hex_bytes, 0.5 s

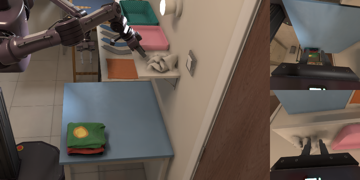R 112 759 1234, 64 77 8, -14 1 99, 28. L -207 994 1461, 14 74 -65, 98 -4 17, 40. Base. Camera 1203, 6 63 77, 100 -9 0

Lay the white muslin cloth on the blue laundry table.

7DF80E8D1800800800BE1800800800800800800A3C800800800
